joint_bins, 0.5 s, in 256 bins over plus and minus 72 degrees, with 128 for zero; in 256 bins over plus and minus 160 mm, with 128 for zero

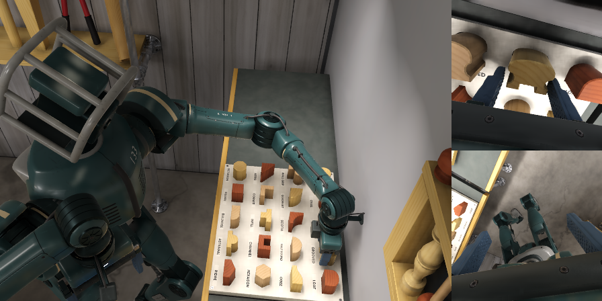R joints 149 54 -102 114 -43 108 -95, 290 -218 367, 0 0 -100, -35 -94 0, 110. L joints 77 34 -74 71 77 -94 59, 569 236 58, 0 0 -100, 42 -91 0, 61. Torso joints 347. Base. Camera 649 -426 1124, -34 58 -74, 86 51 1

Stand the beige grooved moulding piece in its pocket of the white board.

128 128 128 128 128 128 128 255 135 129 132 133 132 118 131 142 128 128 128 128
